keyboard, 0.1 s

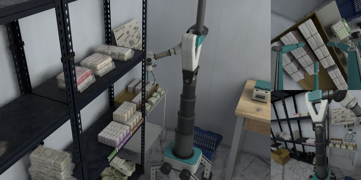R 123 1353 2548, 0 100 0, 6 0 -100, 88, tips 0 -51 199, 44 25 199, -43 25 199. Base. Camera 2117, 0 49 87, 100 0 0

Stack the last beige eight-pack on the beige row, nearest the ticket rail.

> f7
